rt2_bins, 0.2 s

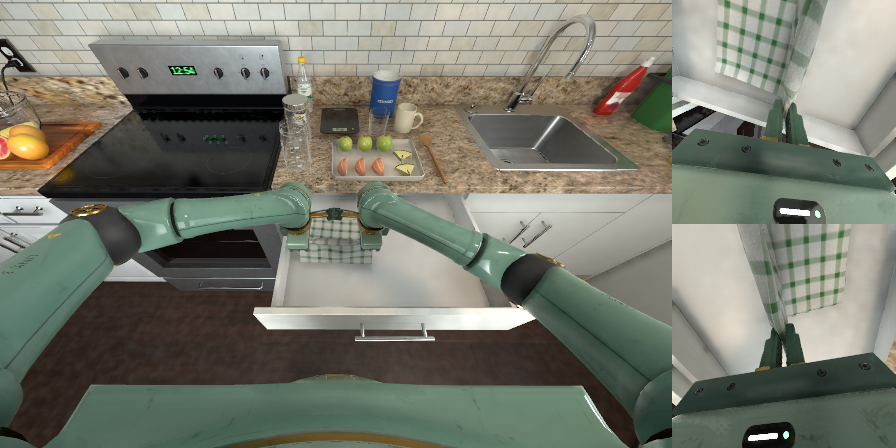R 476 -84 145, 23 -1 -97, 97 0 23, 7. L 474 90 145, 22 -1 -98, -98 1 -22, 7. Base. Head 0 52. Camera 119 0 681, 62 0 -79, 0 -100 0

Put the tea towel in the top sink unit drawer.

0 114 128 115 128 140 128 241 114 128 115 129 139 128 244 128 128 128 128 128
